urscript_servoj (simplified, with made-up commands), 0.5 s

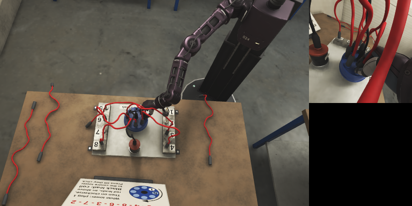R joints 76 21 -102 38 48 -62 119, 697 -287 957, 32 3 -95, 26 -96 6, 8, tips 12 30 105, 18 49 107, 3 52 108, -8 33 55, -18 33 50. Torso joints 774. Base. Camera 1123 -90 2069, -42 -16 -90, -50 86 8
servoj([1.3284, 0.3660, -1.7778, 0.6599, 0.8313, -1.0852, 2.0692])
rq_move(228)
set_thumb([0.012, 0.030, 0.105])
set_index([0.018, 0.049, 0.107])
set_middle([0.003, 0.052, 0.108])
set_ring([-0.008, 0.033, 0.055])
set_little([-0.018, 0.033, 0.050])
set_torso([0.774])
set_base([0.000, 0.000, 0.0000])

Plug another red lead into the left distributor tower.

servoj([1.3816, 0.5442, -1.7833, 1.0075, 0.7890, -1.1834, 2.1731])
rq_move(212)
set_thumb([0.012, 0.026, 0.105])
set_index([0.017, 0.053, 0.107])
set_middle([0.002, 0.056, 0.108])
set_ring([-0.008, 0.034, 0.055])
set_little([-0.017, 0.033, 0.050])
set_base([0.000, 0.000, -0.0001])
